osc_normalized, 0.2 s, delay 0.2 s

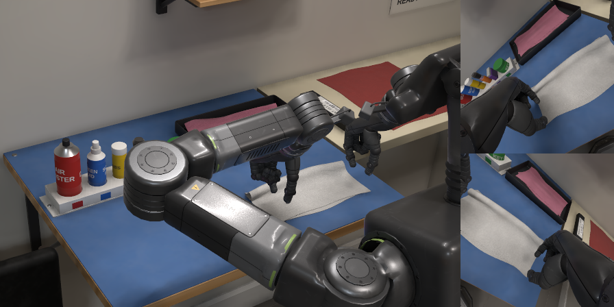R 458 -166 60, -14 2 -99, 99 3 -14, 17, tips 15 24 124, 15 69 126, 6 44 74, -10 40 66, -21 39 60. L 463 39 60, -14 -1 -99, -99 4 13, 18, tips 15 -24 124, 15 -69 125, 7 -44 74, -10 -41 66, -21 -39 59. Base. Camera -438 806 880, 69 -49 -53, -55 -83 5

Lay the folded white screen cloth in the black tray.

[0.153, 0.003, 0.005, 0.009, -0.060, -0.003, 0.65, 0.000, 0.000, 0.000, 0.000, 0.000, 0.000, 0.000, 0.000, 0.000, 0.000, 0.000, 0.000, 0.000, 0.000, 0.000, 0.144, -0.001, 0.004, -0.007, -0.062, 0.003, 0.64, 0.000, 0.000, 0.000, 0.000, 0.000, 0.000, 0.000, 0.000, 0.000, 0.000, 0.000, 0.000, 0.000, 0.000, 0.000, 0.000, 0.000, 0.000]
